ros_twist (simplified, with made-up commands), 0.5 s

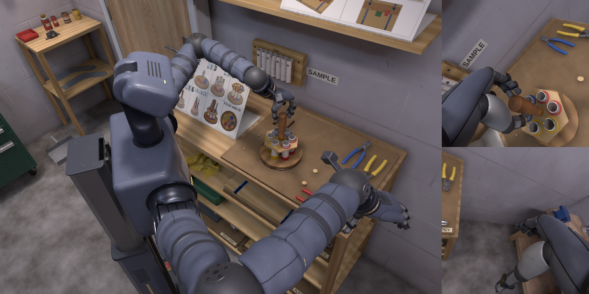R 504 -328 306, 0 0 -100, 100 0 0, 96, tips 15 -12 123, 21 106 124, 4 106 125, -13 107 122, -28 104 102. L 511 198 218, 0 -1 -100, -97 -25 1, 37, tips 15 -21 125, 24 -73 126, 6 -73 125, -10 -41 66, -22 -40 58. Base. Camera 113 -656 1004, 13 70 -70, 96 -27 -9

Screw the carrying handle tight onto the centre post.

right_twist: {linear: {x: 0.000, y: 0.000, z: 0.000}, angular: {x: 0.00, y: 0.00, z: 0.00}}
right_gripper: {position: 0.096}
right_thumb: {thumb_x: 0.000, thumb_y: 0.000, thumb_z: 0.000}
right_index: {index_x: 0.000, index_y: 0.000, index_z: 0.000}
right_middle: {middle_x: 0.000, middle_y: 0.000, middle_z: 0.000}
right_ring: {ring_x: 0.000, ring_y: 0.000, ring_z: 0.000}
right_little: {little_x: 0.000, little_y: 0.000, little_z: 0.000}
left_twist: {linear: {x: 0.000, y: -0.001, z: 0.001}, angular: {x: 0.01, y: 0.00, z: 1.75}}
left_gripper: {position: 0.024}
left_thumb: {thumb_x: 0.000, thumb_y: -0.012, thumb_z: 0.000}
left_index: {index_x: 0.000, index_y: 0.017, index_z: -0.002}
left_middle: {middle_x: 0.000, middle_y: 0.012, middle_z: 0.000}
left_ring: {ring_x: 0.000, ring_y: 0.000, ring_z: 0.000}
left_little: {little_x: 0.002, little_y: 0.002, little_z: 0.003}
cmd_vel: {linear: {x: 0.000, y: 0.000}, angular: {z: 0.000}}
